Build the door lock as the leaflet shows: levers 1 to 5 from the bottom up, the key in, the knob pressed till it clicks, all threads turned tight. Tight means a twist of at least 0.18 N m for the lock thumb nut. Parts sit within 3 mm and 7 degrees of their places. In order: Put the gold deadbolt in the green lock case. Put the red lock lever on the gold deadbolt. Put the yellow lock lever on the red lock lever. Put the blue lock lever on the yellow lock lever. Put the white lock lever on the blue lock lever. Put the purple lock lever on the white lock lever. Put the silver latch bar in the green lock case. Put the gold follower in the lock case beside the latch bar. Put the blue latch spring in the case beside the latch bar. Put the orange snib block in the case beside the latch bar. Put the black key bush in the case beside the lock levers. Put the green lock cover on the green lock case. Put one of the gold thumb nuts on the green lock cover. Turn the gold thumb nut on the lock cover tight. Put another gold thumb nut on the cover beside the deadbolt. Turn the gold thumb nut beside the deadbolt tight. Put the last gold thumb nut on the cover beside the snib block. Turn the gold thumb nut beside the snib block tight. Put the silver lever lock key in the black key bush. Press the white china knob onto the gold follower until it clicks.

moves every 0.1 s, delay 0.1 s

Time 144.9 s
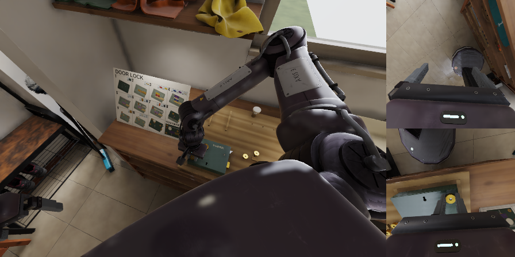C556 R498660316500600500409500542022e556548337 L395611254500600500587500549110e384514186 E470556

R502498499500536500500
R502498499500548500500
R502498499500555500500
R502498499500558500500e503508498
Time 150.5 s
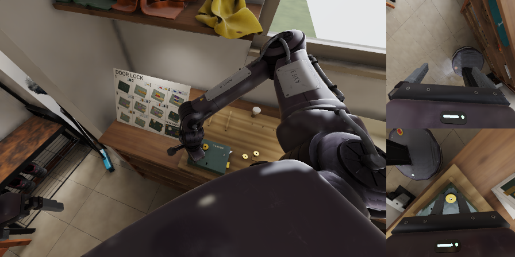C556 R498661316500600500432500573031e556550337 L395612255500600500587500549110e384514187 E470556

R501500500500459500500e501503500
R501499500500476500500
R502499499
R502499499500499500500
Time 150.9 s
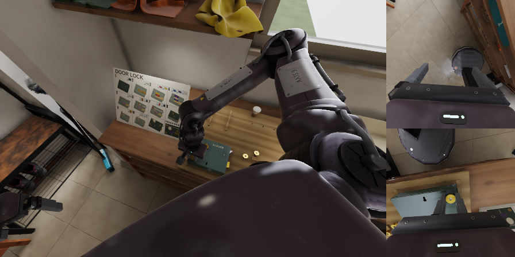C556 R498660316500600500409500542022e557549337 L395611255500600500587500549110e384514186 E470556

hold
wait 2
R501499499500517500500
R501499499500536500500
R502499499500548500500
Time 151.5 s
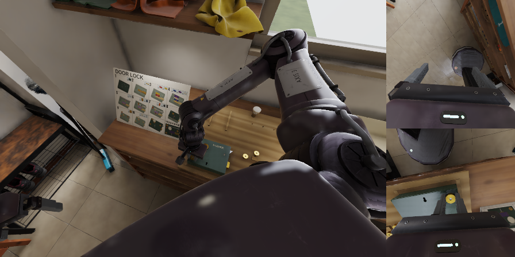C556 R498660316500600500418500557022e557551336 L395611254500600500587500549110e384514186 E470556

R502499499500554500500
R502499499500557500500
R502499499500558500500
R502499498500558500500e505508499
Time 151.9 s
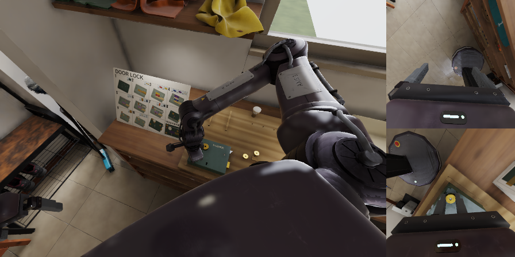C556 R498660316500600500487500599022e560556336 L395611254500600500587500549110e384514186 E470556

R502499498500558500500
R502499498500558500500
R502499498500558500500e503506499
R502499498500558500500
